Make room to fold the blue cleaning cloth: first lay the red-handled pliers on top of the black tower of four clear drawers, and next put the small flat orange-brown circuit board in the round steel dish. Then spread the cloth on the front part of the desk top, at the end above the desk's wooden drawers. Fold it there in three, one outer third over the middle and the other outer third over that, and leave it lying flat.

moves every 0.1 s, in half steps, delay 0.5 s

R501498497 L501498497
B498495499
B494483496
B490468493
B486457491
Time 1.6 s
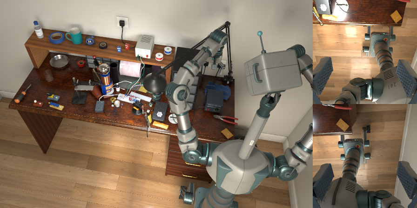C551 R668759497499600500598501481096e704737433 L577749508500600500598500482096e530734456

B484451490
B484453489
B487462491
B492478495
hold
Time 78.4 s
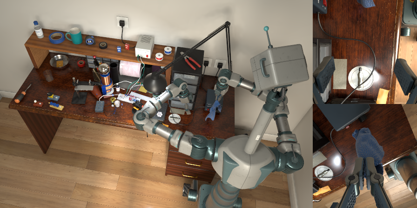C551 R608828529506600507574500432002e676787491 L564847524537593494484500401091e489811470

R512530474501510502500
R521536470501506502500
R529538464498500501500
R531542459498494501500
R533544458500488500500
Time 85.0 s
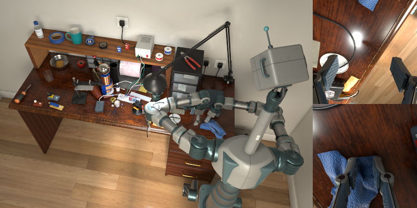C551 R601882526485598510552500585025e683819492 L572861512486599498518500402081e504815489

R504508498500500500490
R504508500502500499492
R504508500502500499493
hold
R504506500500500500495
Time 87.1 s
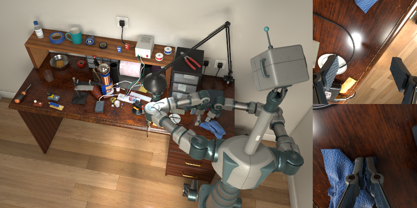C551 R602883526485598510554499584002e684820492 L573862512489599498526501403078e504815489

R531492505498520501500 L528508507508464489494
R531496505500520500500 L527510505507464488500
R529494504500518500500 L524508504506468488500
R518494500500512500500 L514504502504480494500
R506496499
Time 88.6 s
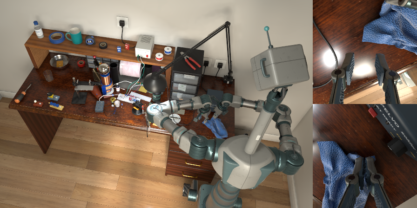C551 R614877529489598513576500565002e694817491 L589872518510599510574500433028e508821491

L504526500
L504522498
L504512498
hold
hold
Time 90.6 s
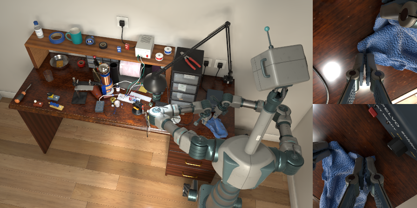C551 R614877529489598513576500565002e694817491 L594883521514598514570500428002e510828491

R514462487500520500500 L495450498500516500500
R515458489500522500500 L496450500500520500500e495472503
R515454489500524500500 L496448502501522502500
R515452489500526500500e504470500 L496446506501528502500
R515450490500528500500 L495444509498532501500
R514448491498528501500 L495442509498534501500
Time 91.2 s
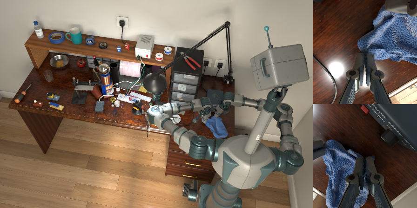C551 R616871528490598515583500556002e696814491 L593877521515598512563500422002e509826491

R511448490498526501500 L495442509501534502500
R512446492499526498500 L498440510501534502500
R510444493500526500500 L499438512498534501500
R508444494500526500500 L502436513500532500500
R507444497500524500500 L502434514500532500500
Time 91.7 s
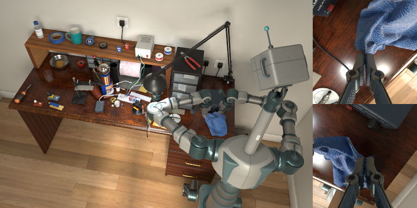C551 R620859526494598517594500534002e699807491 L591863523517598507542500409002e508818492

R507446497500522500500e488464499 L503432516500532500500
R507448497500522500500 L505432515500530500500e521470517
R505456497500520500500 L503442512500526500500
R504464498500516500500 L504456509500520500500
R504480498 L504476505503510501500
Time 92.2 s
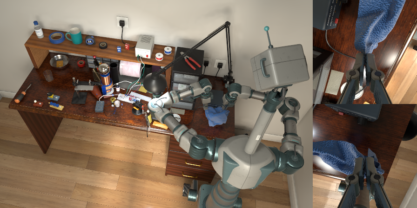C551 R622844524498598518599500510002e699799490 L590847527517598502511500401002e510812494

hold
R503496496 L501496497500500500500
hold
hold
hold
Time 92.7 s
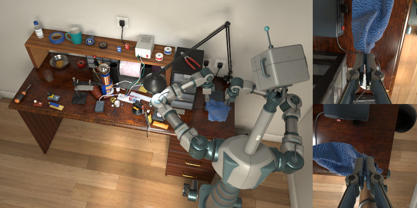C551 R623833524501598518600500493002e697791489 L591832531517598497487499401002e515805498

hold
R501498497500502500500
hold
hold
hold
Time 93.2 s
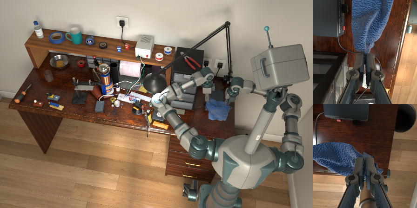C551 R623832524501598518600500493002e697791489 L591832531517598498487500401002e515805498

hold
hold
hold
hold
hold
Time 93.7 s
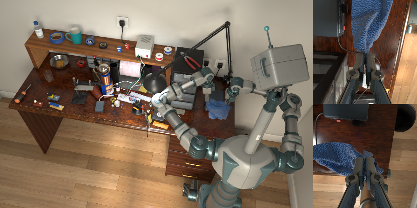C551 R623832524502598518600500492002e697791489 L591832531517598498487500401002e515805498

hold
hold
hold
hold
hold
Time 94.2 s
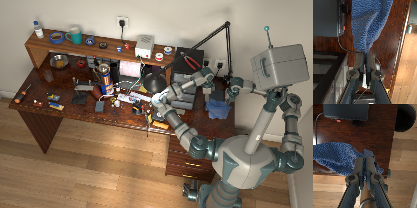C551 R623832524502598518600500492002e697791489 L591832531517598498487500401002e515805498

hold
R512506512 L506510513514500502500
R523518525 L509522524528500502500
R524532522 L507532519525500501500
R518540509 L503538505518500500500
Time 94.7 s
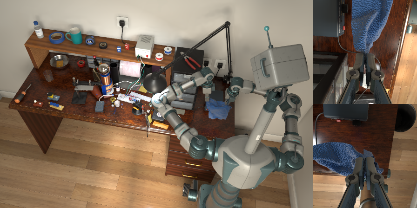C551 R623832524502598518600500492002e697791489 L591832531517598498487500401002e515805498

R507546492 L499544489
R500546476 L497546475
R495544462 L495544462498500501500
R494542454498500501500 L494542454496500500500
R493540448 L493540448494500501500
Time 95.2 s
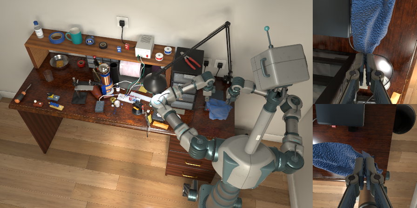C551 R627838529502598517600500492002e699794489 L592838535516598513487515402002e514807497

R490538443 L491536444494500501500
R491536438e501516502 L491536440494500501500e480510481
R490534436 L490534436494500501500
R492532437 L490530436495500503500
R491530438 L491532440494502501500
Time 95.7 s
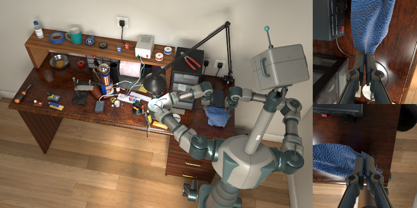C551 R626851521502598517600500492002e702801490 L590851527516598513487515402002e509813493

R492532442 L491534444492502502500
R492536446 L493534448494500501500
R494538454 L495538456494500501500
R495540462 L496540464494500501500
R498540477 L496540478496500502500
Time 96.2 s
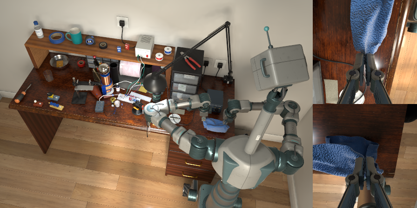C551 R624861506502598517600500492002e702806490 L588860512515598509487511401002e503816488

R498538487 L498538486
R499534494 L501534493
R501530497e499514498 L502530499
R502516499 L503516501500500500500
R502504499 L502502499
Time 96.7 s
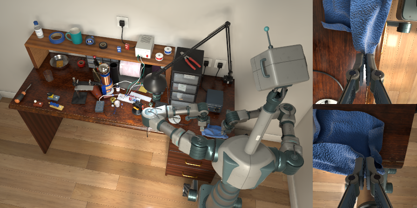C551 R621873492502598517600500492002e699813490 L586872499515599502487504401002e500821483

hold
hold
R502496499501502502518 L501498497500500500518
hold
R501496497500500500500
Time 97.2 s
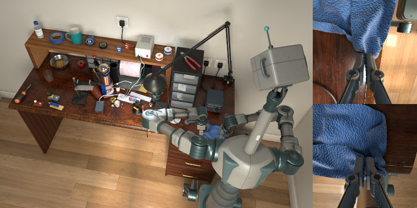C551 R621881491502599517600500492002e699818490 L586880498514599502487504401002e500824482

hold
R504494498500498500500 L500494500
R508478498496484500500 L498484501500500504500
R513460500491468500506 L496474500501500506500
R516456506490460498500 L496470502501500506500
R517460508489454496519 L495468504502500508513
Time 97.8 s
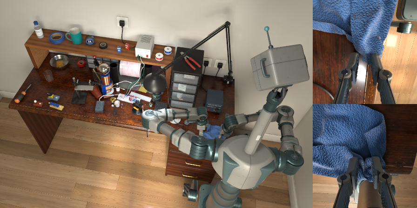C551 R621881491501599517600500492020e699818490 L585880498514599502487504401020e500824482

R517466512489448492500 L495468509502500513500
R518472514488442488519 L498466514500500513528
R518474516488440488500 L499464521501502515500
R519474517490438487519 L500462522501502517540e532478534
R519474517490438487500 L501462526500502520537
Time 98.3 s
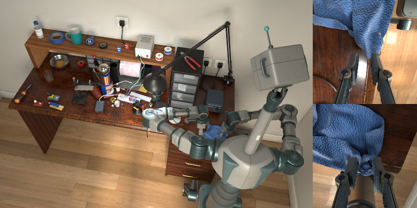C551 R623874492499599512599500512026e703813489 L584876498511599502487503401020e500823483

R519474517490440487520e488476503 L503464530501502521532
R519474517490440489500 L502468528500502520500
R519474517490438489519 L501474521501502515513e526476523
R518474516490440487500 L501476517502502513500e522472518
R518476514490446489500 L502478513501502511500e520474515
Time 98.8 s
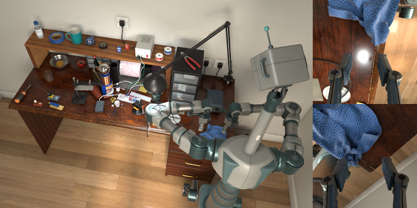C551 R628866497505600501578495562060e704807489 L583867503498600503486502401051e506818490

R511486508495468494500 L501486506501500506500
L503494501
hold
R501496497500500500500
hold
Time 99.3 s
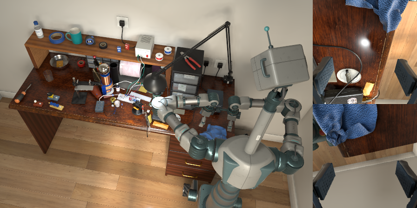C551 R633860502517598497531498595093e702802490 L583860511482598503484500401093e515812498

hold
R492506497513518494490 L491494500501498497500
R482516495523534489479 L479492503499496494500
R478518491526540485500 L474492506500494491500
R478516491528542484479 L472492507500494491500
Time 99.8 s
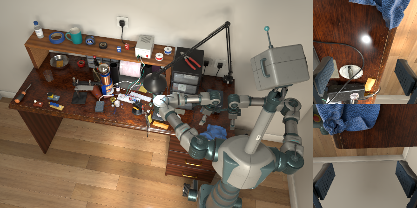C551 R634858503520598496517500599093e701800490 L583859512479598503484500401093e516810499

R479516492528542484500e435474507 L469492508500492491500
R480516494527540487488e433466503 L465490510499490489500
R480514494527540487500 L462488509500490487500
R480516492527540487487 L462488509500492487500
R480516492527540487500 L462490509501492488500
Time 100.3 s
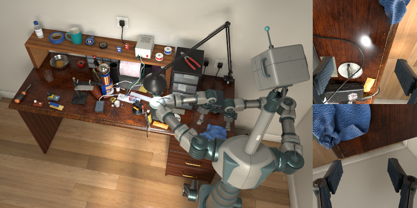C551 R630862502529595506540482590069e694800491 L579858513484599503487501401093e511810495

R480516492526542485487 L462490509501490488500
R480516492526542485500 L462488509498490487500
R480516492527540487491 L463488511498492487500
R485518492525534488500 L465488510501492488500
R490522494520528491500 L467490509501490488500
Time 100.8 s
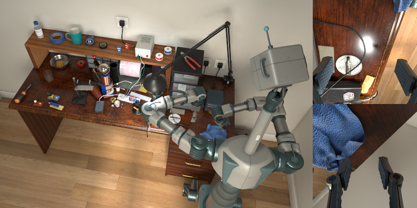C551 R624867501547587516565454561041e676795492 L568856516496600501495501400093e500810485

R499522498511516495500 L470490507500492491500
R506526499 L476492505501494493500
R511526499e496514500 L480492505499494494500
R511524499e500510500 L484492503499496494500
R508514498 L492494502
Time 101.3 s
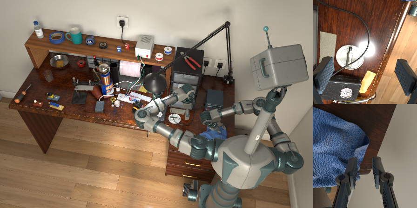C551 R619872500562577516573436524024e659801491 L559854519506600501503501400093e491809473

L499496498
hold
R501496497
hold
R509496500
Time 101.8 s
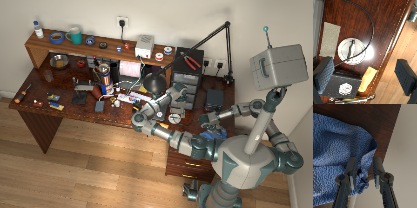C551 R620880500565574515572433516024e657805490 L551853521514599501509500400093e487809466

R514498502
R519498502
R517498503
R510498502
hold
R503496496
R503496496500500500476
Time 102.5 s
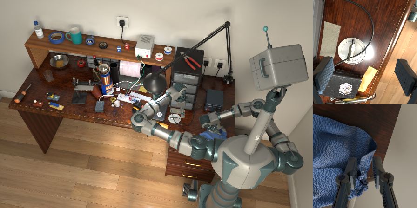C551 R621880500565574515573433516024e658805491 L551853521514599501509500400093e487809466

hold
hold
hold
hold
hold
hold
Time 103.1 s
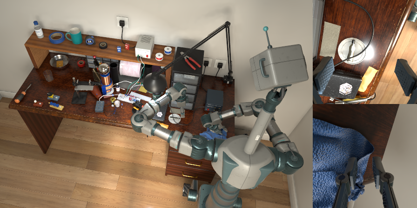C551 R624880501565574515573433516024e660805491 L551853521514599501509500400093e487809466

hold
R498482496499490512500 L520500495500508496483
R496466497495478522500 L538506491501516488467
R496468502489470523500 L546508489500520487500
R497480504485466520500 L547508491500520487473
R495486504483460519500 L553512490500514487500
R495490504481454520500e549490501 L561514489499508489492e514504524
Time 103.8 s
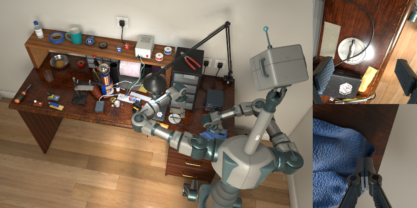C551 R624880501565574515573433516000e660805491 L551853521514599501509500400093e487809466

R496492506479452521500e551494500 L567516488499504489500
R497492508479452521500 L569516487499504489490
R497494508478452519500 L567518488499506489500
R496494506478452519500 L568516490499506489490
R496494506479450521500 L567518488499506489500
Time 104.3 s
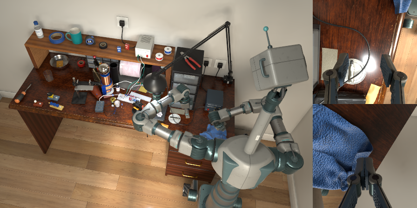C551 R622875502546586521576449540000e673799493 L561855520524597499494500400052e489811469

R496492506481450520500 L567516488499506489494
R496494506480452518500 L558514488499504489500
R496494506480454518500 L545510492500504491500e518510518
R497494504488472512500 L524504495500502496500e512502512
R500496500 L509498496
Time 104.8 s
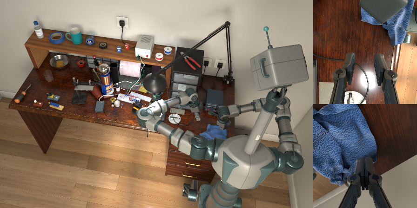C551 R621873504517597516552478582000e689799492 L581861517534594496488500401026e495814478

R501498497500498500500
hold
hold
R501506497 L514510496499500494493
R500514496 L524526491498500490488
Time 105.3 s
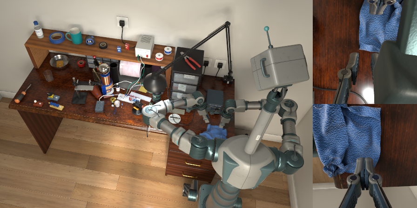C551 R620872506496600501517500599000e699804491 L595865515541591493484500401020e501817485

R500518496501500502500 L530534488497500488500
R498518496 L531534490498500486494
R498516496 L529532491498500487500
R498516496 L524530491499500489500
R501516497e498508501 L518528491
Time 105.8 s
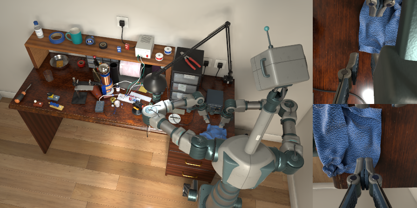C551 R620873506496600501516500599000e699805491 L596867514543590493484500401019e501818484

R501516497499500503500e498508501 L513528494
R501516497 L511526495
R503516496 L509524496
R511508495 L505512496
R522500494 L501502497500500500500
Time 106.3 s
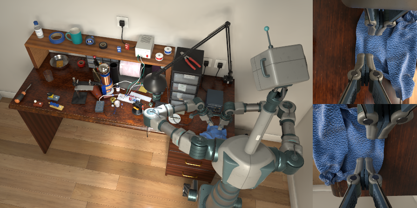C551 R619879506496600501516500599000e698808491 L603876512553584491483500401000e502825485

R528498493
R529498495
R526498494
R526498494
R529498495
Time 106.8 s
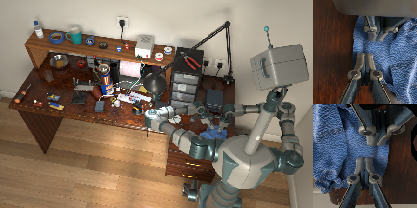C551 R620883505495600501516500599000e699810491 L606883512554584491483500401000e504828485

R529496495
R527496496
R527498496
R527498496
R525498497
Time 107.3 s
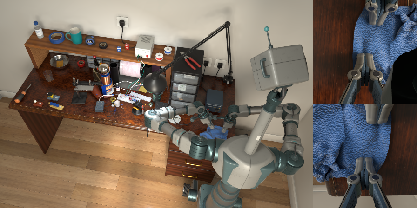C551 R627884504495600501516500599000e706810489 L606883512554584491483500401000e504828485

R516496497
hold
hold
hold
hold
